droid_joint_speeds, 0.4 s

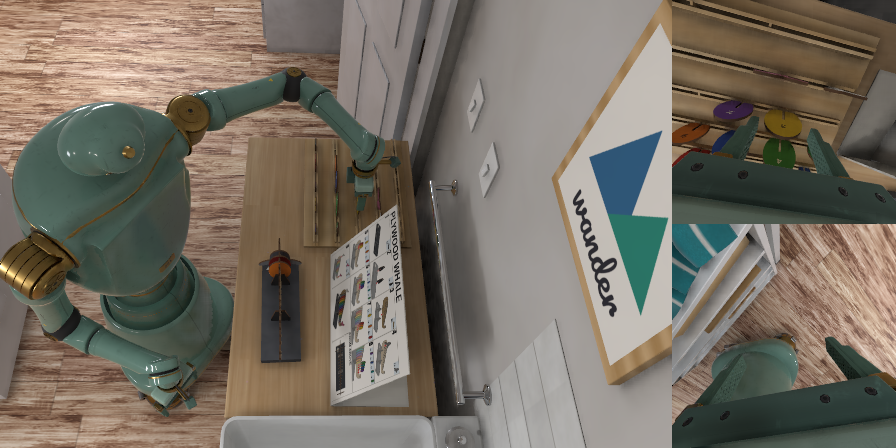R joints -4 5 -8 107 39 -112 45, 320 -221 610, 0 0 -100, 0 -100 0, 110. L joints 76 71 -67 94 118 -110 89, 484 450 893, -1 0 -100, 53 -85 0, 68. Torso joints 270. Base. Camera 842 -410 2200, -24 48 -85, 85 52 5

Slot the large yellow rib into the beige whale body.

[0.00, 0.00, 0.00, 0.00, 0.00, 0.00, 0.00, 0.00, -0.15, -0.03, -0.02, -0.05, -0.18, 0.22, -0.12, 0.38, 0.000, 0.000, 0.000, 0.000]
